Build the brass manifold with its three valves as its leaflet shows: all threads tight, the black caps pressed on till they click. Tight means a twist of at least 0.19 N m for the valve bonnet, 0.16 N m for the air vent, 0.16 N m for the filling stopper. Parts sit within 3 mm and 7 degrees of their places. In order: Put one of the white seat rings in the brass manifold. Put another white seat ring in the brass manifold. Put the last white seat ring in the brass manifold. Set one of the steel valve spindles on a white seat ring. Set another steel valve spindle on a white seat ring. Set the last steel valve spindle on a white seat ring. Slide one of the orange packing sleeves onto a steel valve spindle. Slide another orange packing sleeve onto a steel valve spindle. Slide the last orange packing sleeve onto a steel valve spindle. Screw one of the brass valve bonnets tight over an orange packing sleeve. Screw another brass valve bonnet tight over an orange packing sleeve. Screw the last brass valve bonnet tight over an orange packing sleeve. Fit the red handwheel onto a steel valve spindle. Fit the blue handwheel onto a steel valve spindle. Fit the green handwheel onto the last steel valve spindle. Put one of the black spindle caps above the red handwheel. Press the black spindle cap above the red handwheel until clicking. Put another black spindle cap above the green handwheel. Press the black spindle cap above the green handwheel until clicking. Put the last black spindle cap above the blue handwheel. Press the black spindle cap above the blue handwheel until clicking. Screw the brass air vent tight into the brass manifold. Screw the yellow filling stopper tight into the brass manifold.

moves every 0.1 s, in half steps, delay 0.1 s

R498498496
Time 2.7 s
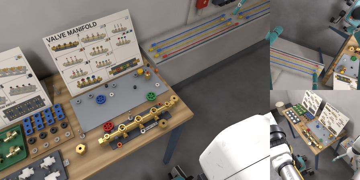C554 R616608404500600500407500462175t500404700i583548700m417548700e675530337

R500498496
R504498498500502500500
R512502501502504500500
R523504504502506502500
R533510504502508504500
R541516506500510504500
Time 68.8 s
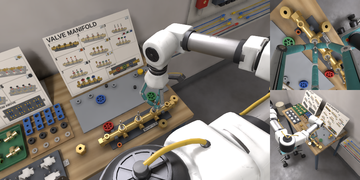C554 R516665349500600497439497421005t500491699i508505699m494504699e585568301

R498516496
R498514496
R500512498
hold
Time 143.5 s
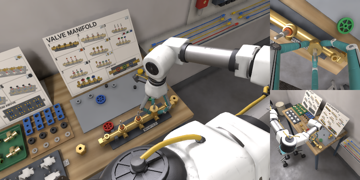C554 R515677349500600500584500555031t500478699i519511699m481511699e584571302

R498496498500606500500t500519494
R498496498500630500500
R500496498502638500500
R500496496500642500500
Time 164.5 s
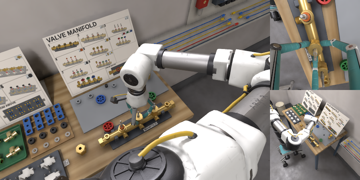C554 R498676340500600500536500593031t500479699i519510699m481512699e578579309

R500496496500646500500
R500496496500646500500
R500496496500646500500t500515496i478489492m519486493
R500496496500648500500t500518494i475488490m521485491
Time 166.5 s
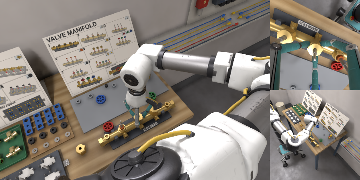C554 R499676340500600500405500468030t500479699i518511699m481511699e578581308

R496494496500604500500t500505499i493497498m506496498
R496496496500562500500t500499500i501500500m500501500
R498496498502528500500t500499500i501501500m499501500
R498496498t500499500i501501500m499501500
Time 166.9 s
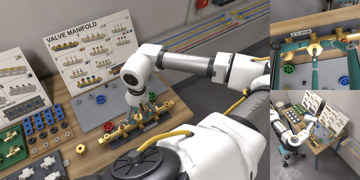C554 R498676339500600500402500522034t500477699i520510699m479512699e578582308

Rt500499500i502502500m498501500
Rt500495500i505503500m495503500
Rt500494500i505503500m496502500
hold
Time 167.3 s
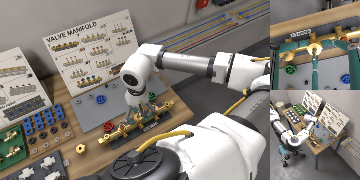C554 R498676340500600500403500525042t500473699i523513700m476514699e578582308

Rt500499500
R500498496500494500500
R500500496500484500500
R498500496500456500500
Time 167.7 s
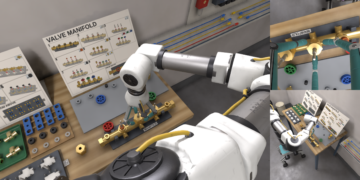C554 R498676340500600500403500523046t500470699i526514700m475515699e578582308

R498500496500420500500
R498498498500388500500
R498498498500372500500
R500498498500364500500
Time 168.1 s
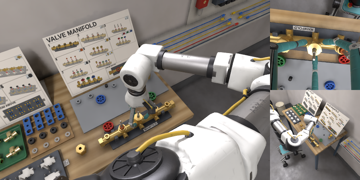C554 R498676340500600500402500480046t500470699i526514700m475515699e578582308

R500498496500362500500
R500498496500360500500
R498498496500360500500
R498498496500360500500
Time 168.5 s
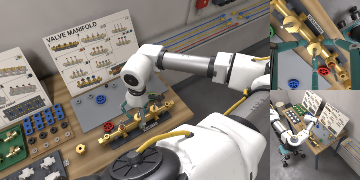C554 R499676339500600500442500418046t500470699i526515700m475515699e578581308

R498496498500360500500e500488502
R498496498500360500500
R500496498500362500500
R500498496500362500500
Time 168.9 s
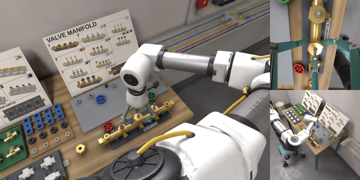C554 R498676340500600500516500401046t500470699i526514700m475515699e578580308

R500498496500360500500
R498498498502360500500
R498498498502360500500
R498498498500360500500
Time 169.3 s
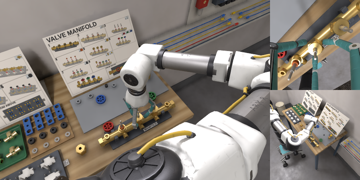C554 R498676340500600500580500440046t500470699i526515700m475515699e578580309

R498498496500360500500
R498498496500360500500
R500498496500360500500
R500496498500360500500
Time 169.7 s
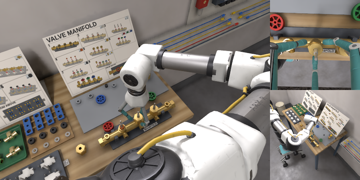C554 R498676339500600500599500512046t500470699i526515700m475515699e578580309

R500496498500362500500
R498496498500362500500e502490500
R498498496500360500500
R498498496500360500500
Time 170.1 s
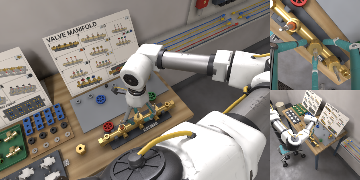C554 R498676340500600500563500578046t500470699i526515700m475515699e578580309

R498498496500360500500
R500498498500374500500t500505500i495498500m504498500
R500498498500398500500
R500498498500430500500t500505500i496498500m504498500
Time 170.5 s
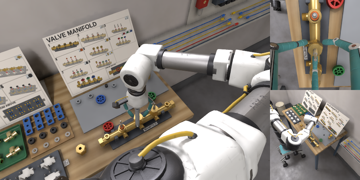C554 R498676339500600500494500600041t500473699i523514700m476514699e578579309

R498498498500460500500t500505500i496497500m504498500
Rt500505500i496497500m504498500
Rt500505500i496497500m499500500
Rt500505498i494496498m506497498
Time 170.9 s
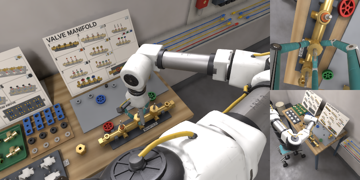C554 R498676339500600500471500596033t500478700i519512700m479512700e578579309

Rt500512496i485491494m517491494
Rt500515495i482489493m520489493
hold
R498496496500524500500
R498496496500568500500
R498496498500608500500t500514496m518490494
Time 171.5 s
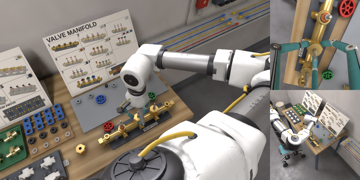C554 R498676339500600500473500596031t500479699i518511699m480511699e578579309

R498496496500632500500
R500496496500642500500
R500496496500644500500e504494496
R500496496500646500500
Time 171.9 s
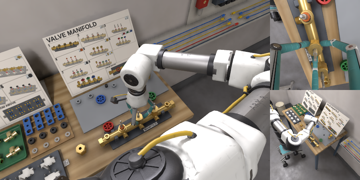C554 R498676340500600500536500593031t500479699i519511699m480512699e578579309

R498496496500646500500
R498496496500648500500i481491493m516488494
R498496496500648498500
R498496496500646498500t500514495i479490492m517487493
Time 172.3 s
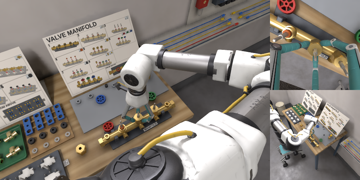C554 R498676340500600500592500539031t500479699i519510699m481512699e578579309

R498496496500646500500t500516494i476489491m520486492
R499496494500646500500t500518494i474487490m523484491
R499496494500646500500t500519494i473486489m524483490
R497496494500646500500e506494495
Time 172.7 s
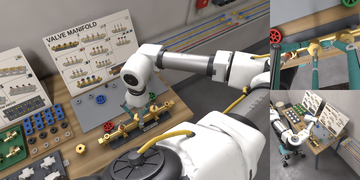C554 R498676340500600500592500461030t500480698i519511699m481512699e578580309

R497496494500648500500
R497494494500648500500
R497494494500648500500
R497494494500646500500
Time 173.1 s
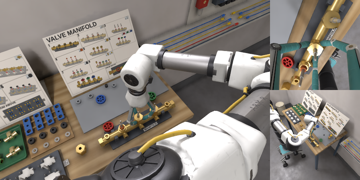C554 R499676340500600500535500406030t500479698i519510699m481512699e578580308

R495494494500646500500
R495494494500646500500
R495494494500646500500
R495494494500646500500i473488489
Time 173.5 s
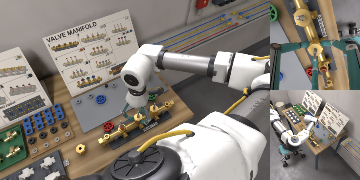C554 R499676340500600500457500410030t500479699i519510699m481511699e578581308

R496494496500646500500
R496494496500646500500e504494498
R496494496500646500500
R496494496500624500500t500510497i486494496m513492496
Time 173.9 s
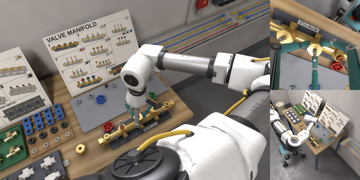C554 R499676339500600500405500468030t500479699i518511699m480511699e578582308

R496494496500584500500t500499500i500499500m500500501
R496494498500544500500i501500500m499500500
Rt500499500i501501500m499501500
Rt500499499i501502499m499501499
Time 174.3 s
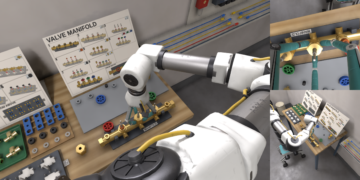C554 R498676340500600500403500522034t500476699i520510700m479512700e578582308

Rt500499500i502502500m498501500
R500498496t500495500i505503500m496502500
Rt500494500m496502500
Rt500496500
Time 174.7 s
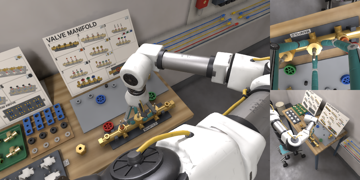C554 R498676340500600500403500525039t500474699i522513699m477513699e578582308

Ri502501500m499501500
hold
R500500498
hold
hold
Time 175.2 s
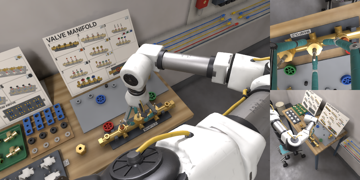C554 R498676339500600500403500525047t500470699i526515699m475515699e578582308

hold
R500498496502490500500
R500498496502474500500
R500498496500436500500
R498498496500400500500
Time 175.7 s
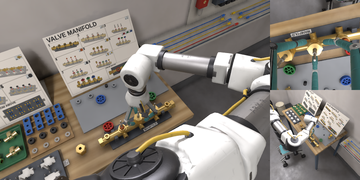C554 R499676339500600500402500520047t500470699i526515699m475515699e578582308

R498498498500374500500
R498498498500364500500
R498498498500360500500
R498498498500358500500
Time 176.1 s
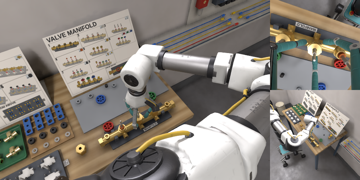C554 R499677339500600500408500461047t500470699i526515699m475515699e578582308

R498498496500356500500
R498498496500356500500
R500496496500356500500e504484500
R500496498500356500500
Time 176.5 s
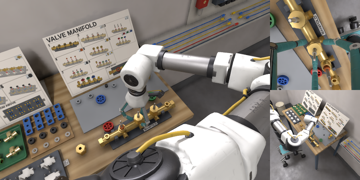C554 R499677339500600500462500407047t500470699i526515699m475515699e578581308

R500496498500356500500
R498498498500356500500
R498498496500356500500
R498498496500358500500
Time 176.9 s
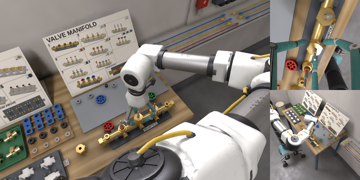C554 R499676339500600500539500408047t500470699i526515699m475515699e578580309

R500498496500358500500
R500498498500356500500
R500498498500356502500
R498498498500356502500
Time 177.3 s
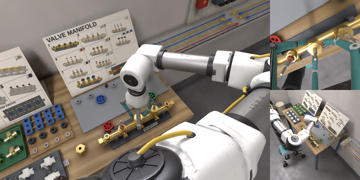C554 R499677339500600500593499463047t500470699i526515699m475515699e578580309

R498498498500358500500
R498496496500362500500t500501500i498499500m502499500
R498496496500382500500t500504500i496498500m504498500
R498498496500410500500
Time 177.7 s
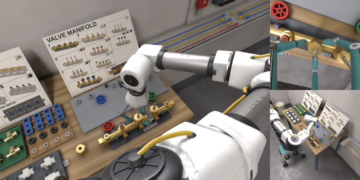C554 R499677340500600500592500539046t500470699i526515699m475514699e578580309

R500498496500446500500t500504500i496498500m504498500
R500498498500472500500t500504500i496498500m504498500
Ri496498500m503498500
Rt500503500i501500500m499500500
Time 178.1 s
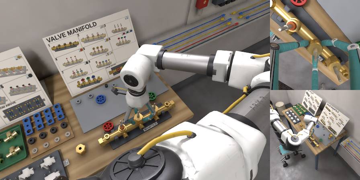C554 R499676339500600500570500572036t500475699i521513699m480512699e578580309

Rt500504501i501500500
R498498496t500499500i498498499m502499499
Rt500507498i488493497m512494497
Rt500515495i478487493m521488493
Rt500520493i473485489m526485490
R496498496
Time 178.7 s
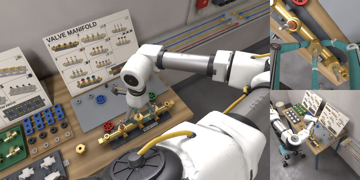C554 R499677340500600500568500573031t500479699i520511699m481511699e578580309

Rt500518494
hold
hold
R498496498500542500500
R498496498500586500500
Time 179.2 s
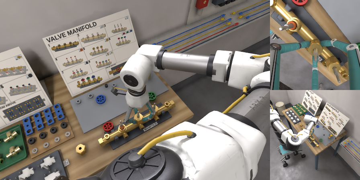C554 R499677339500600500568500573030t500479698i519511699m481511699e578580309

R498496498500620500500e504492498
R498496498502632500500
R498496496502636500500
R498496496502638500500
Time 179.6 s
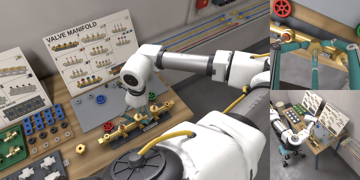C554 R498677340500600500596500528030t500479698i519511699m481511699e578580309

R498496496500638500500
R498496496500638500500
R500496496500638500500
R500496496500640500500
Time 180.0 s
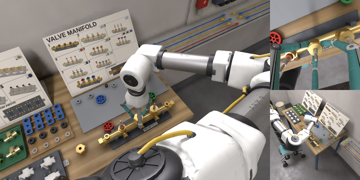C554 R498677340500600500589500455030t500479698i520511699m482511699e578580309

R500496496500640500500
R498496496500640500500
R498496496502638500500
R498496496502638500500
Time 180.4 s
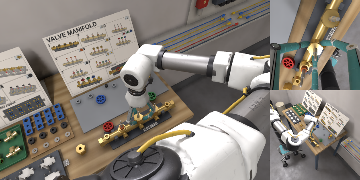C554 R498677340500600500533500406030t500479698i520510699m482510699e578581308

R498496496500638500500e504492498
R498496496500632500500
R500496496500596500500t500518495i472488490m524485490
R499496494500556500500i470491489m522483490
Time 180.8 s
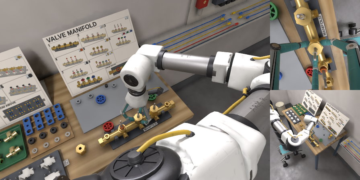C554 R498677340500600500460500409030t500478698i521508699m483512699e578581308

Ri469493489m519481490
hold
Ri468494489m519480490
hold
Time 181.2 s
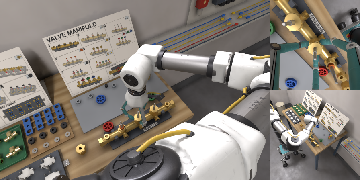C554 R498677340500600500439500421030t500478699i522507699m484512698e578581308

R499496494500510498500i467495489m518480490
R499496494500522498500
R499496494500528500500i467495489m518479490
R499496494500522500500
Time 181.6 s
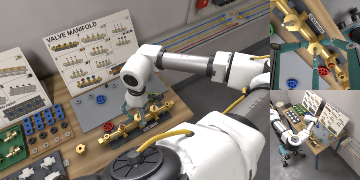C554 R498677340500600500436500423030t500478699i522508699m484511698e578581309

hold
Rt501518494i467496489m518478490
hold
Rt501518494i466497488m517477490
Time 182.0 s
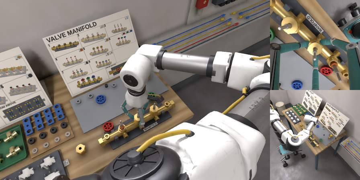C554 R498677340500600500430500429031t500478699i522508699m484511699e578581308

Rt501514496i477493492m515486493
R499496494500504500500t500505499i491499498m505494498
R501496494500506500500t500499500i500501500m499500500
R501496494500506500500t500499500i501502500m498500500
R500494496t500499500i501502500m498500500
R500480496t500499500i502502500m499500500
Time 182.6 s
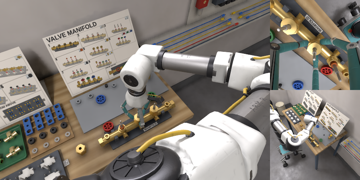C554 R498676340500600500428500431035t500475699i523509699m481513699e578581308

R500462498t500496500i504503500m495502500
R498436498t500495500i503504500m493503500
R496418496500494500500i501504500
R487412493500478500500t500499500m497501500
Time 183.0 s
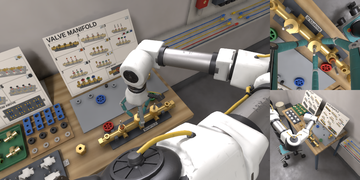C554 R498670339500600500428500431046t500470699i526512699m475515699e579579308

R476416487500458500500i500502500
R457432479500436500500
R442452470500420498500
R430474464500410498500
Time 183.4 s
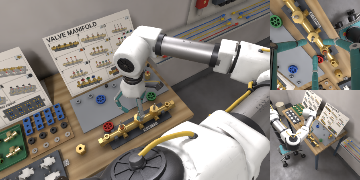C554 R494658338499600500446500416048t500470699i526515699m474516699e579577309

R423492462500404498500
R419504461500404500500
R419510461500404500500
R419510461500404500500e441534547
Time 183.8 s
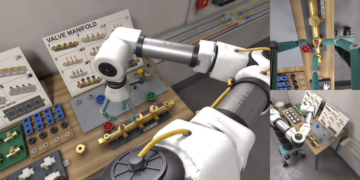C554 R483657332500600500495500400048t500470699i526515699m474516699e571583316

R419510459500404500500
R421510460500404500500
R421512459500404500500
R421512459500404500500
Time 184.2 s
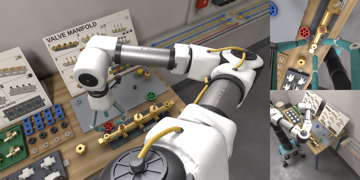C554 R470659326500600500547500411048t500470699i526515699m474516699e559590325

R419512461500404500500
R419510461500404500500
R419512461500404500500
R421514460500404500500
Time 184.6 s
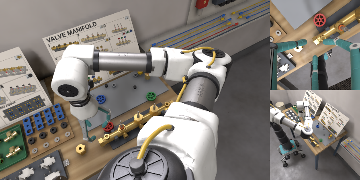C554 R457661320500600500585500448048t500470699i526515699m474516699e546595332

R423518460500404500500
R427528462500412500500
R434540465500422502500
R447558472500446502500e454520505
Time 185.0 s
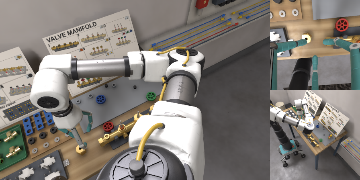C554 R445665315501600500600499496048t500470699i526515699m474516699e531599337

R461570478500466502500
R478570486
R489560493
R496538496
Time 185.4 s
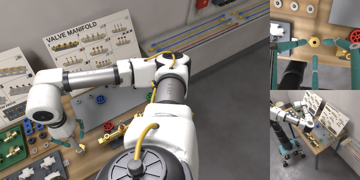C554 R439675312500600500599500516048t500470699i526515699m474516699e524603337

R498518496
R500506496500500500500
hold
hold
